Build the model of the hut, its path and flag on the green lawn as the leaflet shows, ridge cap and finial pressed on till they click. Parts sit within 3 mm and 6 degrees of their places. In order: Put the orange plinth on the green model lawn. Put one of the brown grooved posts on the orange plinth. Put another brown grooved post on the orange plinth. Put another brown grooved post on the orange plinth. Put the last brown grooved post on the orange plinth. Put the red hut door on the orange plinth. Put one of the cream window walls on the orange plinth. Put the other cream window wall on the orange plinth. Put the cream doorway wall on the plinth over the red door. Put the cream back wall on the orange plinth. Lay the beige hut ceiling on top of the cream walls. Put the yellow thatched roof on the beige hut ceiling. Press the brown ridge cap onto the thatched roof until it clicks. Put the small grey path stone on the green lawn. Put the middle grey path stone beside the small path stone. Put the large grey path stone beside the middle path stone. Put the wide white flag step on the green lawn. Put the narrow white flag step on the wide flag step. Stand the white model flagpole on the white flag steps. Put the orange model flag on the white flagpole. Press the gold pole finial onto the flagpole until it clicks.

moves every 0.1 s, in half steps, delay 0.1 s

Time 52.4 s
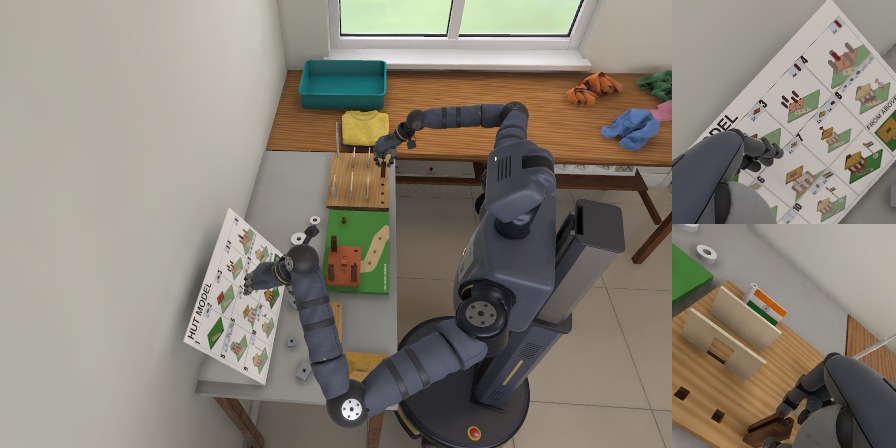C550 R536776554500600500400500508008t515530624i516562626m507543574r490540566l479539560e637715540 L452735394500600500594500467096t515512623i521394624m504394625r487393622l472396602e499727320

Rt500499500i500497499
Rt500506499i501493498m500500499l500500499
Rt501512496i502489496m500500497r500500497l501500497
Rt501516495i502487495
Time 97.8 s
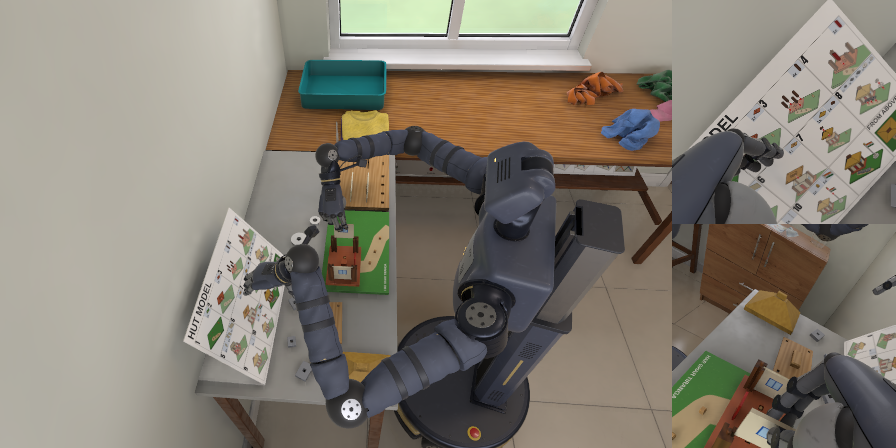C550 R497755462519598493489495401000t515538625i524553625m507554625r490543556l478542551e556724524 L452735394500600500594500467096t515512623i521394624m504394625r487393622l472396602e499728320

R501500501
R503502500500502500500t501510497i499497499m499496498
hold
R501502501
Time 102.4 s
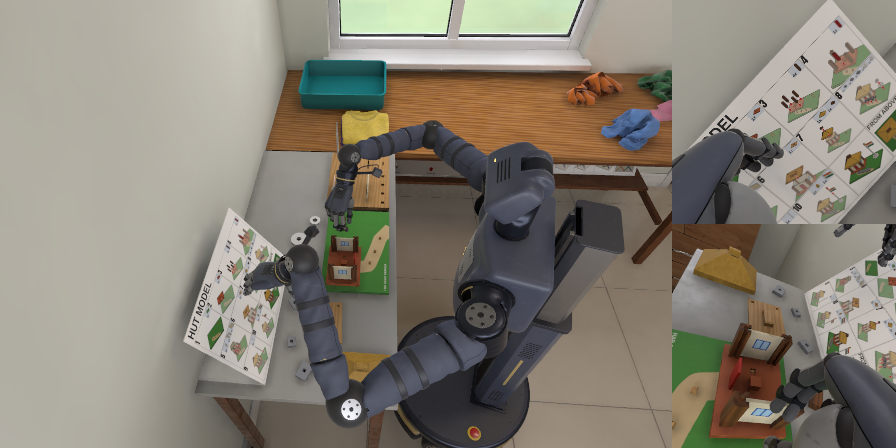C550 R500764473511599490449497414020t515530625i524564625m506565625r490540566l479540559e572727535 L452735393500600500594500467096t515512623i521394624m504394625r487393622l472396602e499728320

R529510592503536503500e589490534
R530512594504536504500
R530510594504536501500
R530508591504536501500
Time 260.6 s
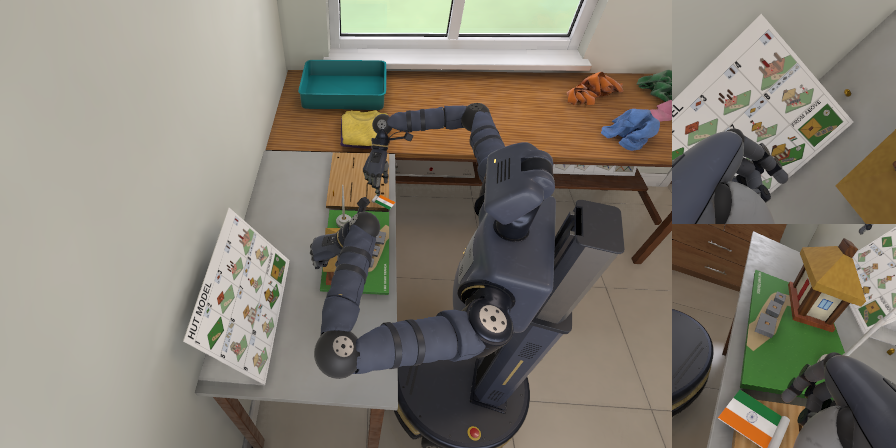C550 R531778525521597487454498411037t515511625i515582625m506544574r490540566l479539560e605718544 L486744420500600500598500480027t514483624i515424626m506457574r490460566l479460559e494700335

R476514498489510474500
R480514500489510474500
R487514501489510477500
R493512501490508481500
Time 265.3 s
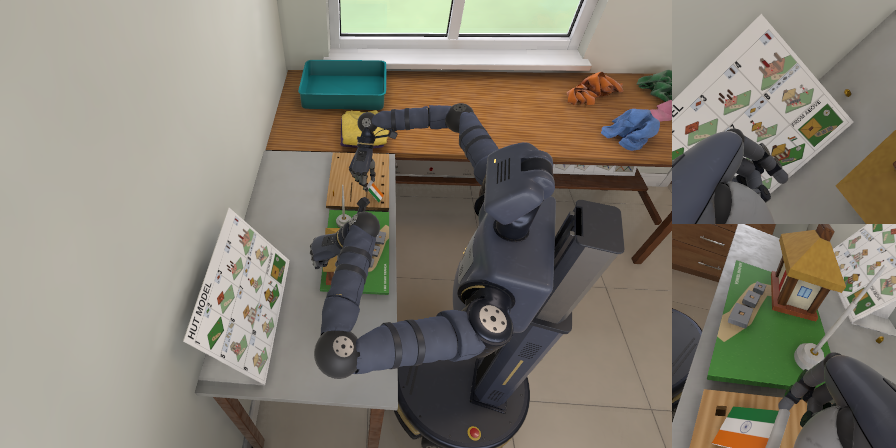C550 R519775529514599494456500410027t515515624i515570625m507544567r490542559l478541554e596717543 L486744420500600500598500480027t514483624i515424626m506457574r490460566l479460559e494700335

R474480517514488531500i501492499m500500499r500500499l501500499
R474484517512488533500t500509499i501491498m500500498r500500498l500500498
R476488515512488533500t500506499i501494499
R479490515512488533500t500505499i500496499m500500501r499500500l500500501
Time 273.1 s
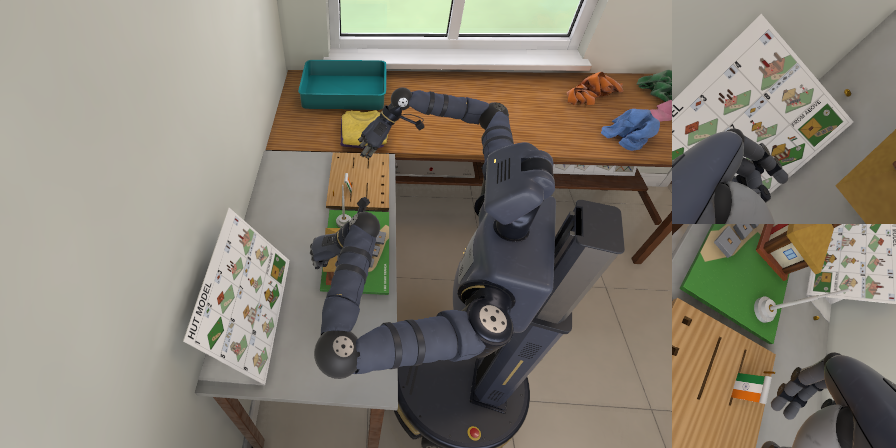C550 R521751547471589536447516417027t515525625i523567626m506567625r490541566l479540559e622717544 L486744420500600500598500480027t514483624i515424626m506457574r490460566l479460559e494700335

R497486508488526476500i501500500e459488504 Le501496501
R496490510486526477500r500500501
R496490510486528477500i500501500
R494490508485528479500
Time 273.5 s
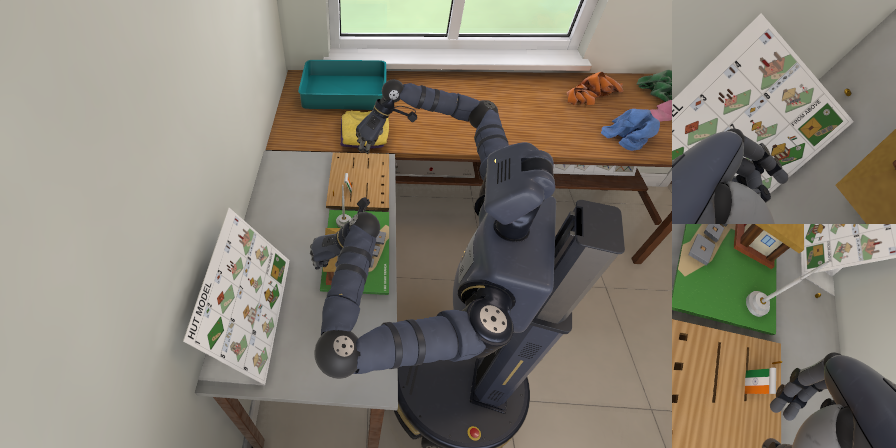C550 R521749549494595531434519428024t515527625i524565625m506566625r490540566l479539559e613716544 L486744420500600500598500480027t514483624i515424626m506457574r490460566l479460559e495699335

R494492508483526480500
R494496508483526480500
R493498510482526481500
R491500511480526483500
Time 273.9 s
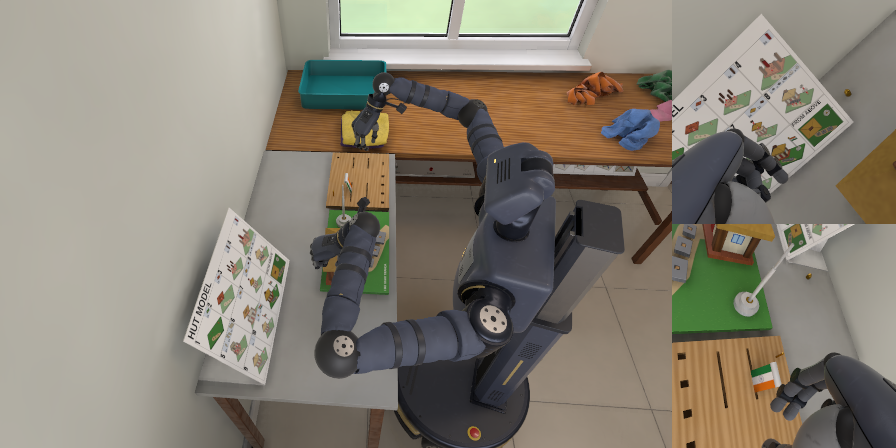C550 R521747551515597517423523440024t515527625i523566625m506566625r490540566l479539559e605714544 L486744420500600500598500480027t514483624i515424626m506457574r490460566l479460559e495699335

R491502511480528483500
R490504510479528484500
R490506510479526487500
R490508510479526487500
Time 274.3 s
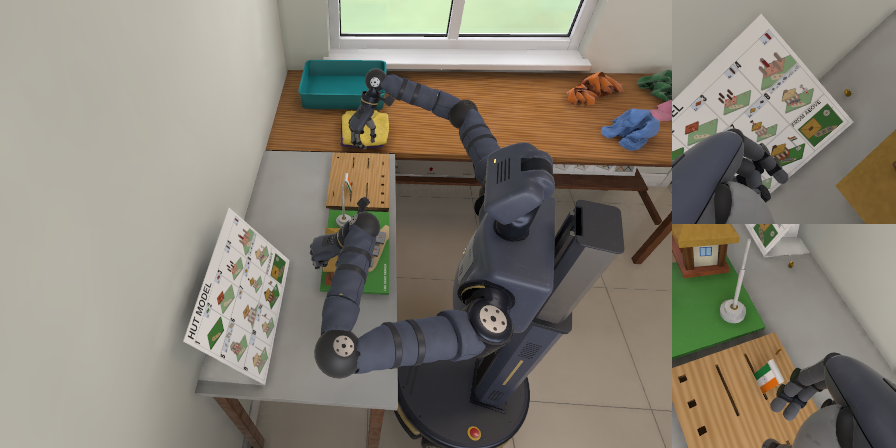C550 R520748552529596497415525454024t515527625i523566625m506566625r490540566l479539559e597714543 L486744420500600500598500480027t514483624i515424626m506457574r490460566l479460559e495699335

R487510510478526488500
R486514508476526490500
R486518508476526490500
R486522508476528493500
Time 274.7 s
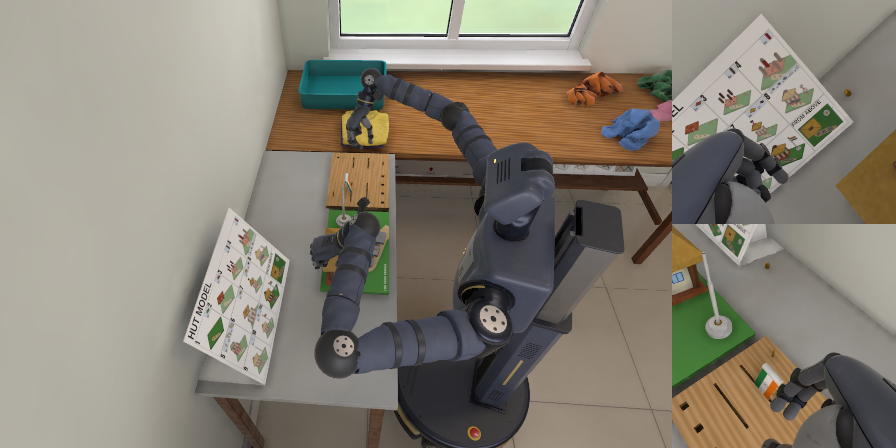C550 R517750553535590474409525467024t515527625i523566625m506566625r490540566l479539559e590715542 L486744420500600500598500480027t514483624i515424626m506457574r490460566l479460559e495699335

R484524507475528494500
R484530507475526494500
R482536504475526497500
R479540501475528497500e484522496
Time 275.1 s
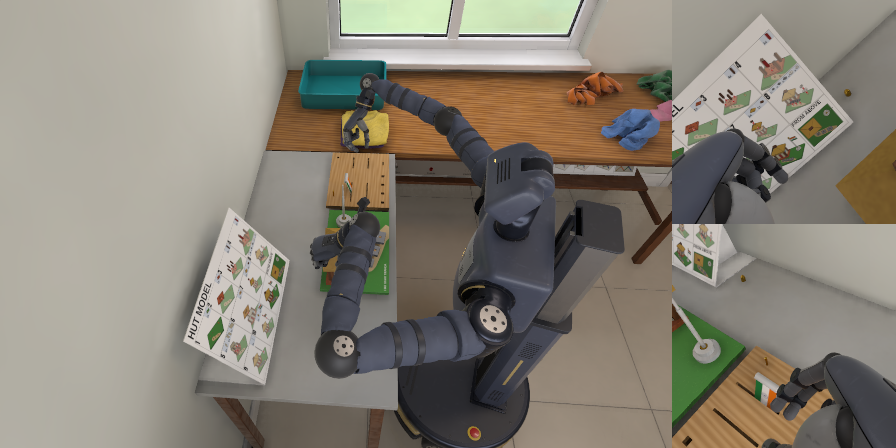C550 R514755554532580450405526481024t515527625i523566625m506566625r490540566l479539559e585719541 L486744420500600500598500480027t514483624i515424626m506457574r490460566l479460559e495699335

R477548500473528498500e486526494
R476554498473526501500
R475564494475526503500
R472568491477526503500
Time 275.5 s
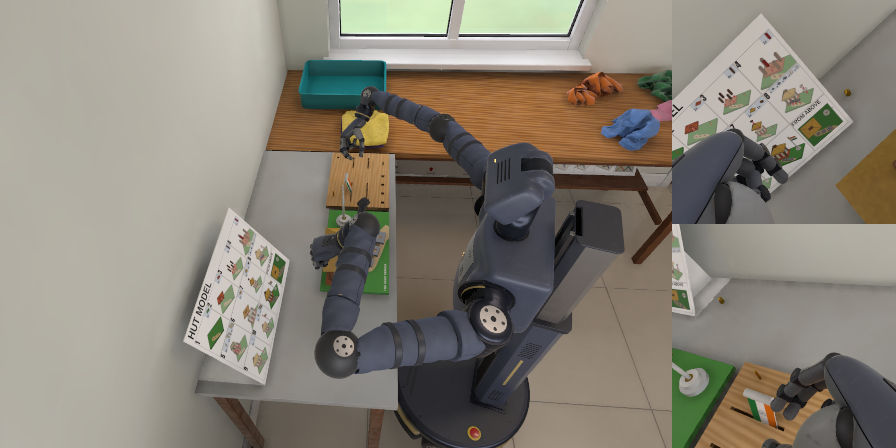C550 R508765553520567429403524496024t515527625i523566625m506566625r490540566l479539559e581725539 L486744420500600500598500480027t514483624i515424626m506457574r490460566l479460559e495699335

R477560491483520503500
R483544491487514501500
R490524496493508501500
hold
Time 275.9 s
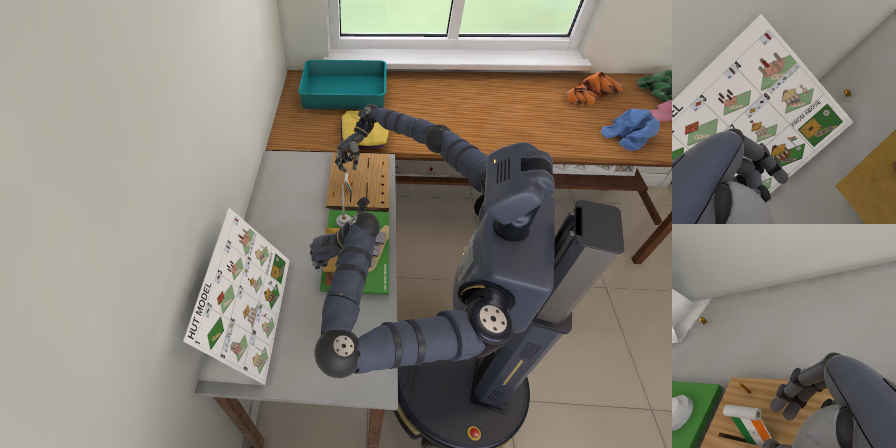C550 R502777551507556418403523508024t515527625i523566625m506566625r490540566l479539559e579734537 L485744420500600500598500480027t514483624i515424626m506457574r490460566l479460559e495699335

hold
hold
R501504493
R500510486
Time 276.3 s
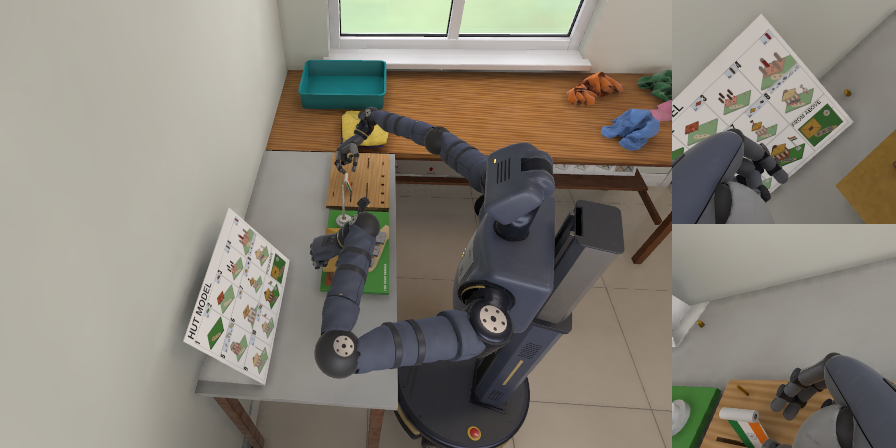C550 R502778551506556417403523509024t515527625i523566625m506566625r490540566l479539559e579735537 L486744420500600500598500480027t514483624i515424626m506457574r490460566l479460559e495699335

R500512480
R502512479
R503514477
R502514479
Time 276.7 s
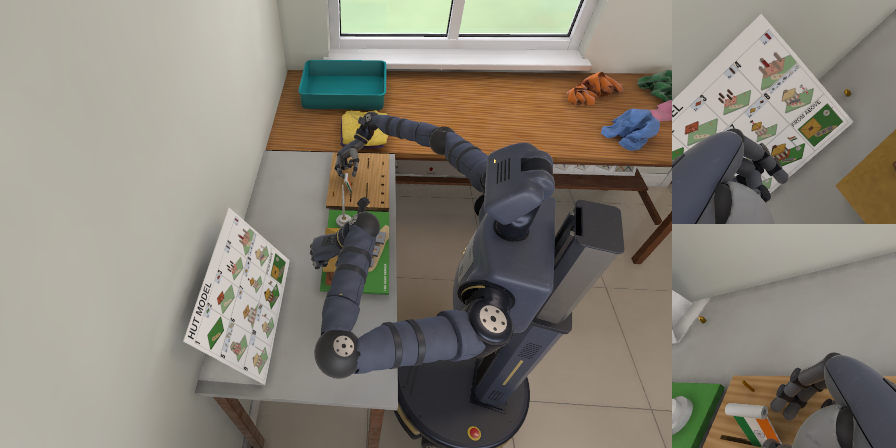C550 R502781546506556417403523508024t515527625i523566625m506566625r490540566l479539559e584736538 L486744420500600500598500480027t514483624i515424626m506457574r490460566l479460559e495699335

R502514479
R502512482
R502508487
R500504492
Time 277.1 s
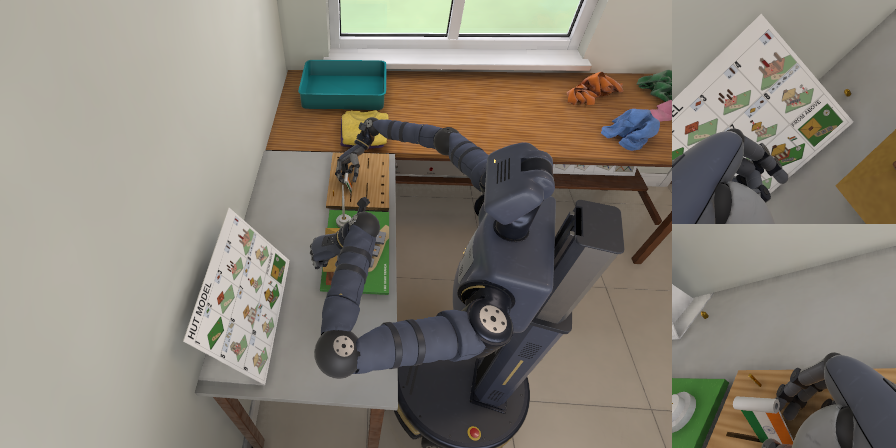C550 R502784542506556417403523509024t515527625i523566625m506566625r490540566l479539559e588738539 L486744420500600500598500480027t514483624i515424626m506457574r490460566l479460559e495699335

hold
hold
R500500500t500505500i500496500m500496500
Rt500506500i500495500m500495500
Ri500495500m500495500
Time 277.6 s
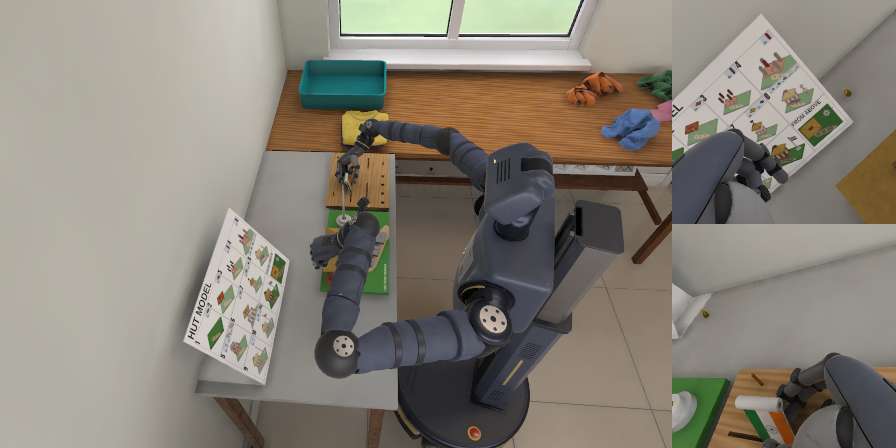C550 R502785541506556417403523509023t515528625i523565626m506566625r490540566l479539559e589738539 L485744420500600500598500480027t514483624i515424626m506457574r490460566l479460559e495699335

Rt500505500i500494500m500495500
Rt500505500i500494500m500495500
Rt500505500i500494500m500495500
Rt500505500i500494500m500495500
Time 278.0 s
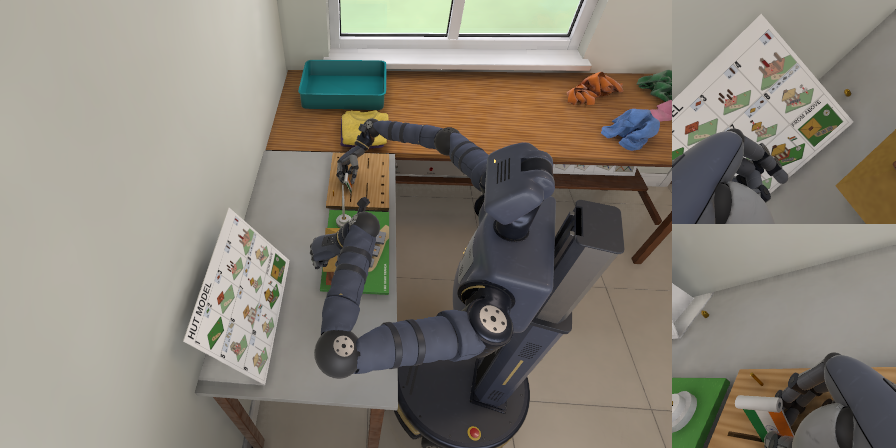C550 R502785541506556417403523508007t515536625i524557626m506558626r490540566l479539559e589738539 L486744420500600500598500480027t514483624i515424626m506457574r490460566l479460559e495699335

Rt500505500i500494500m500495500
Rt500505500m500495500
Rt500504499i499497499m500499499
Rt500508497i499496498m500498498r500500497l500501498
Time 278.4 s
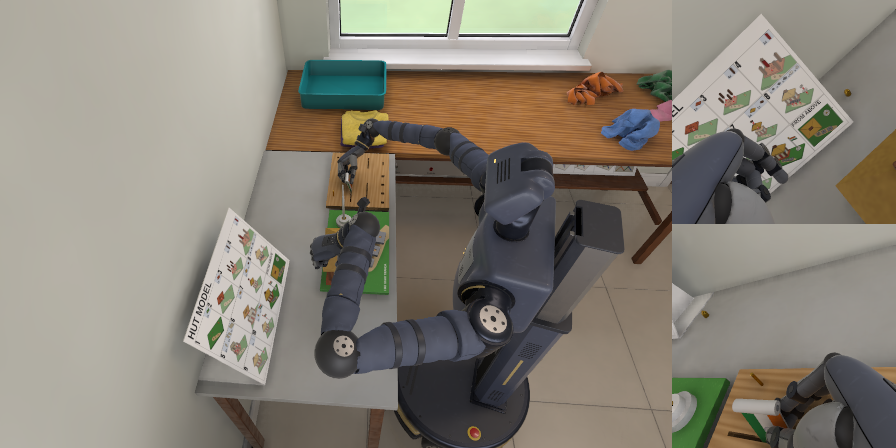C550 R502785541506556417403523508000t515539625i524553626m506553626r490540566l479539559e589738539 L486744420500600500598500480027t514483624i515424626m506457574r490460566l479460559e495699335

Rt501509496i499496498l501500497
Rt501513496i499496499m500495499r500500497l501500497
R500498500t501512496r500500497l501501497
R500488500m500497499r500500497l501500497e503490503
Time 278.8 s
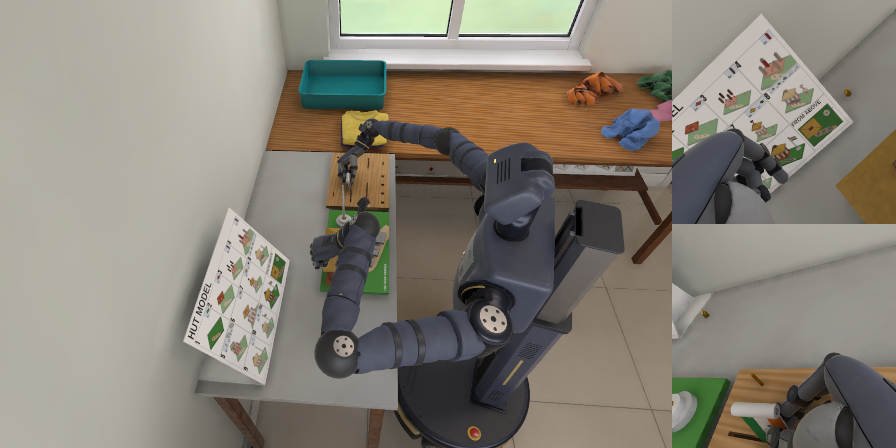C550 R502785541506556417403523508000t515538625i523550626m506552625r490540563l479539557e589738539 L486744420500600500598500480027t514483624i515424626m506457574r490460566l479460559e495699335

R501474499501500501500e508480509
R500466494508500500500i499495498m499496498r500500497l500500498
R500462489516498499500
R497452480524496499500
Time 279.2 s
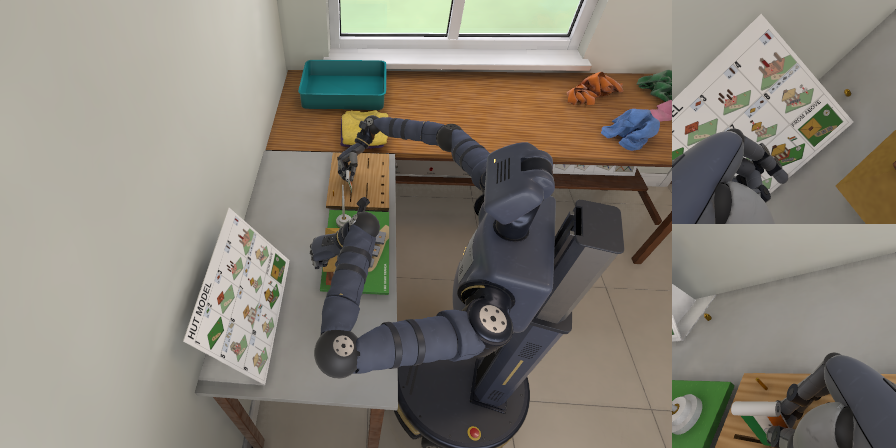C550 R502780541506558419403522509000t515539625i524551626m507552625r491540560l480539554e591735540 L485744420500600500598500480027t514483624i515424626m506457574r490460566l479460559e495699335

R496444476533494499500r499501498l500501498
R496440470535494499500
R496440467535496499500
R496442465535496499500r500501499l500501499
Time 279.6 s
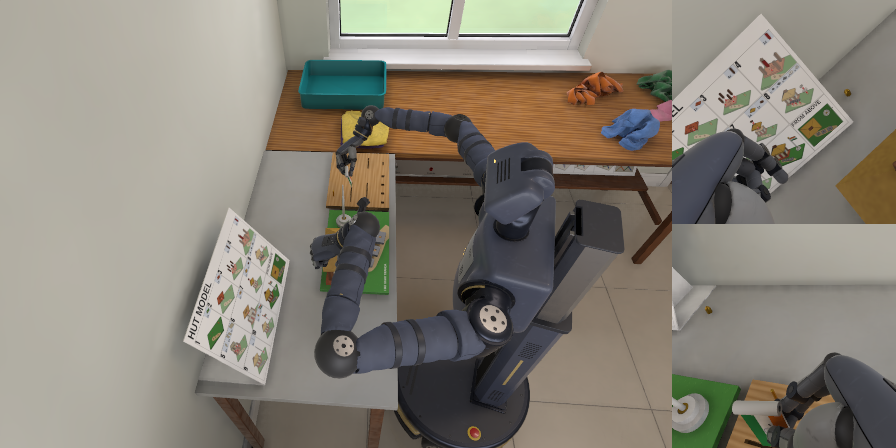C550 R502769536509575434403521510000t515539625i524551626m506552625r490541557l479540552e597727543 L486744420500600500598500480027t514483624i515424626m506457574r490460566l479460559e495699335

R495442463535494499500
R496444462534494498500
R496446459534494498500r500501499
R495448458535494499500
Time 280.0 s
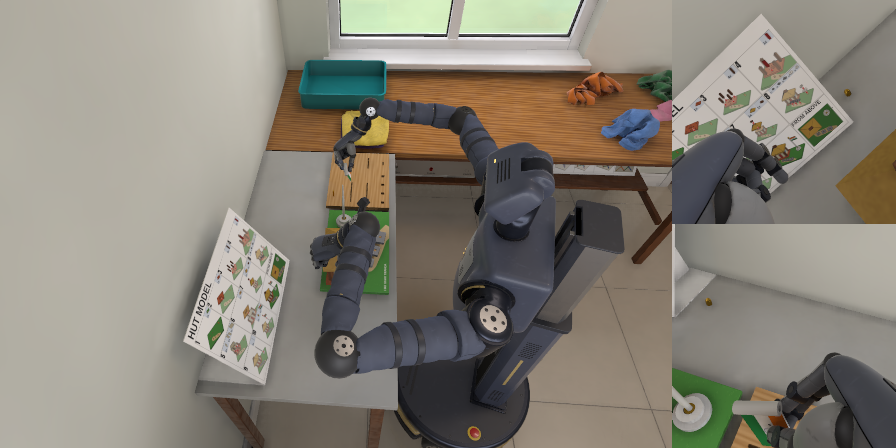C550 R501756528513591460403519512000t515539625i524551626m506552625r490542557l478541551e597718544 L486744420500600500598500480027t514483624i515424626m506457574r490460566l479460559e495699335

R493450456535494502500e479466496
R493452453535494502500
R495454455534494500500
R495458455534494500500
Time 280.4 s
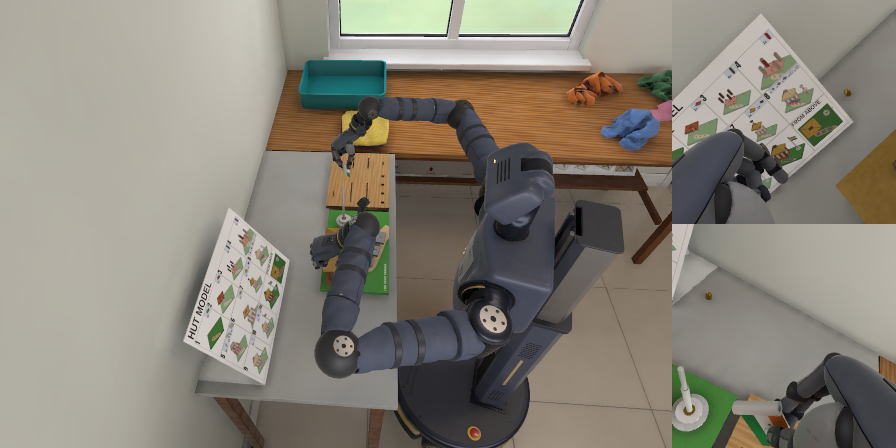C550 R500746521513598483402515513000t515539625i524551626m506552625r490542556l478541551e594713543 L486744420500600500598500480027t514483624i515424626m506457574r490460566l479460559e495699335

R493460456535494502500
R493462456535494502500
R495466458535494502500
R496472462534496503500
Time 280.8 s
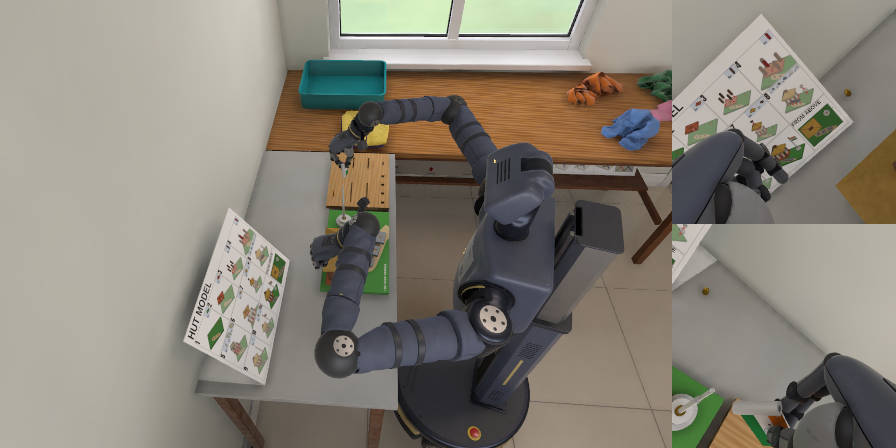C550 R498736511512598514401510512000t515539625i524551626m506552625r490542556l478541551e584705539 L486744420500600500598500480027t514483624i515424626m506457574r490460566l479460559e495699335

R495476466534496503500
R496482470534494503500
R497488475534494503500e471472481
R499494482534494503500
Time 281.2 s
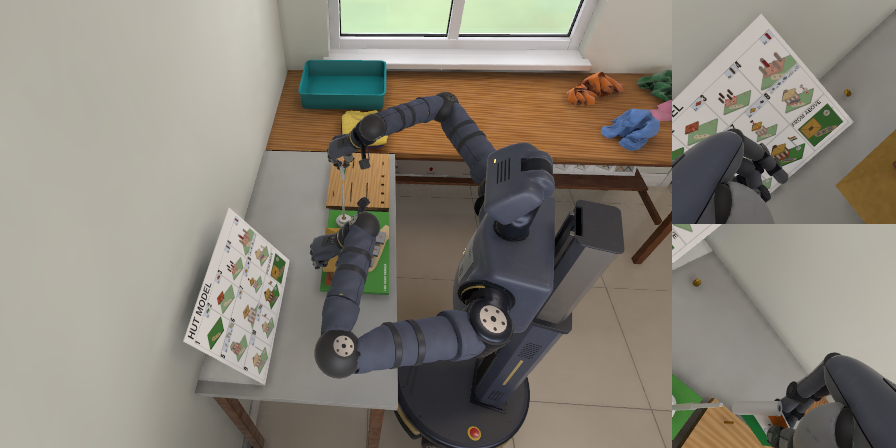C550 R497732505508593536401505511000t515539625i524551626m506552625r490542556l478541551e578701536 L485744420500600500598500480027t514483624i515424626m506457574r490460566l479460559e495699335

R500500489528496503500
R500508494518498502500
R500512497510498502500
hold
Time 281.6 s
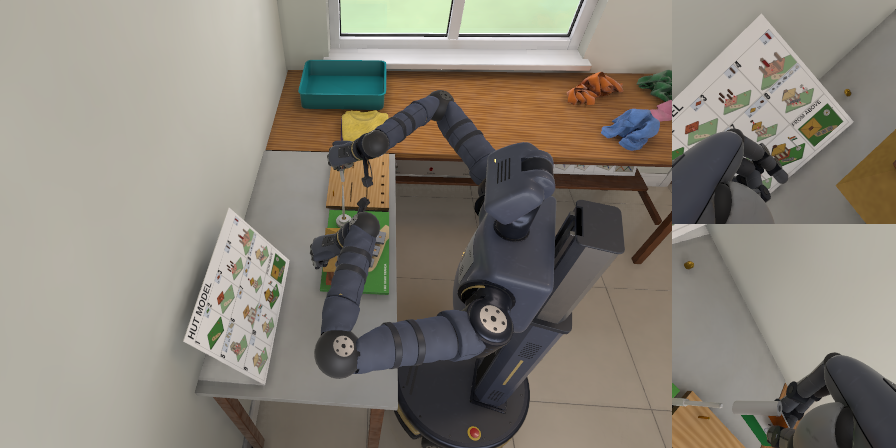C550 R497731503505583556400500508000t515539625i524551626m506552625r490542556l478541551e573698533 L485744420500600500598500480027t514483624i515424626m506457574r490460566l479460559e495699335

Rt502511497m500495497r500501500
R500500500500500500500
hold
hold
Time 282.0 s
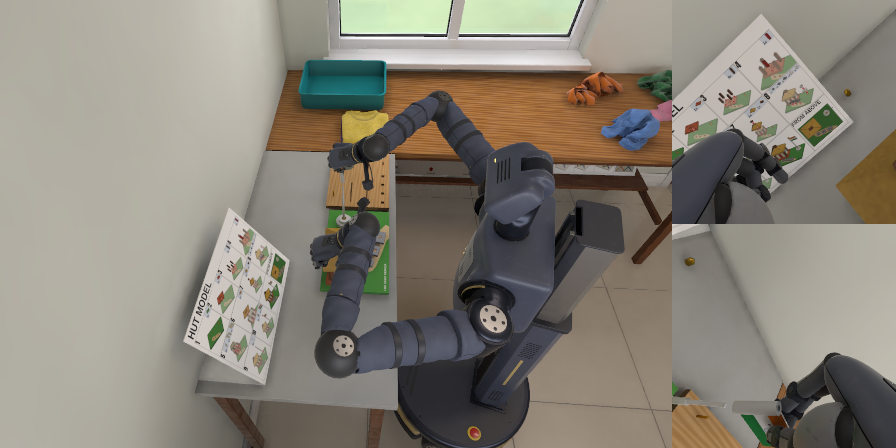C550 R497732503504582557400500508000t515539625i524551626m507552625r490543556l478541551e573698533 L486744420500600500598500480027t514483624i515424626m506457574r490460566l479460559e495699335

R503502500503500506500
R504502499504500510500
R504502499506502511500
R503502500504502510500
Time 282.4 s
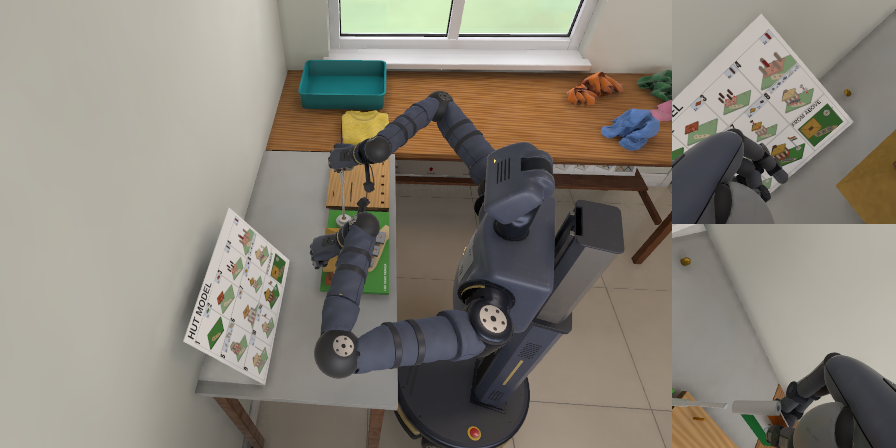C550 R497732503501581558400496508000t515540625i524551626m507552625r490543556l478541551e574699534 L485744420500600500598500480027t514483624i515424626m506457574r490460566l479460559e495699335

R503506500503500506500
R501510499
R500510500
R500508500
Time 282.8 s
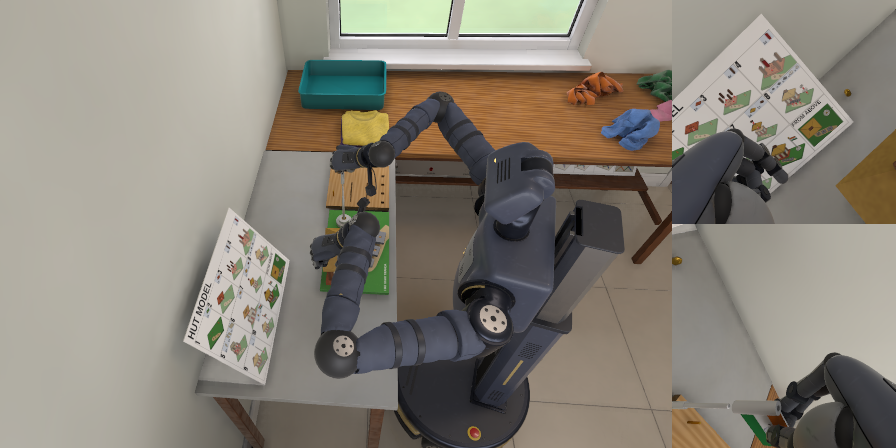C550 R497734503498580560401491508000t515540625i524551626m507552625r490543556l478541551e574700534 L486744420500600500598500480027t514483624i515424626m506457574r490460566l479460559e495699335

R500506500
hold
hold
hold
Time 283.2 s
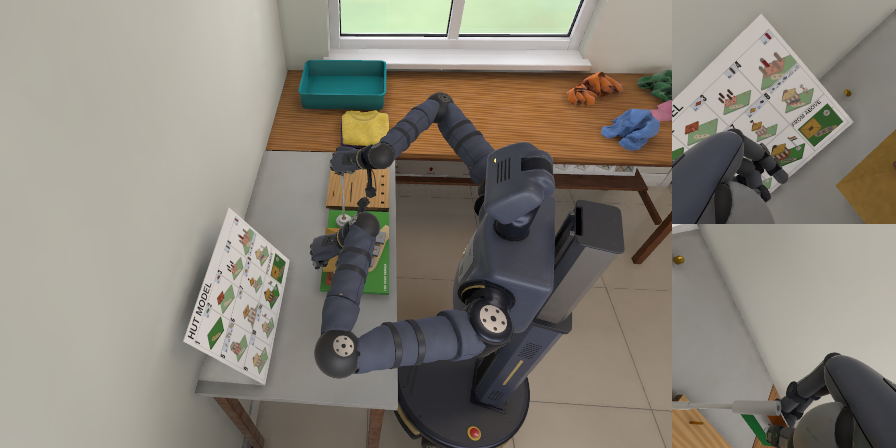C550 R497735503498580560401491508000t515540625i524551626m507552625r490543556l478541551e574701535 L485744420500600500598500480027t514483624i515424626m506457574r490460566l479460559e495699335

R500500500499500499500
R500500500496500496500
hold
R499502501
R500506500
